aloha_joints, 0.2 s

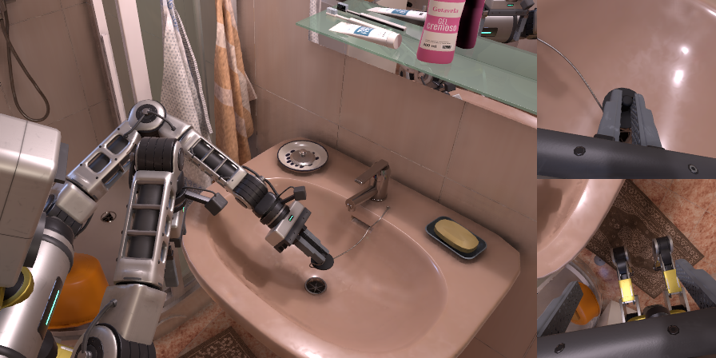R joints 122 1 -70 74 -62 115 -95, 338 45 980, 0 0 -100, 0 -100 0, 110. L joints -56 132 46 97 84 -18 -149, 617 203 797, 73 -38 -57, -46 -89 0, 13. Torso joints 140. Camera 493 -571 1653, 1 77 -64, 100 -1 0
[-0.980, 2.310, 0.809, 1.687, 1.472, -0.316, -2.605, 0.12, 2.128, 0.018, -1.228, 1.294, -1.077, 2.012, -1.654, 1.00, 0.140]

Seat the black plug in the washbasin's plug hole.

[-1.055, 2.304, 0.773, 1.717, 1.211, -0.242, -2.388, 0.00, 2.128, 0.017, -1.229, 1.293, -1.077, 2.011, -1.654, 1.00, 0.140]
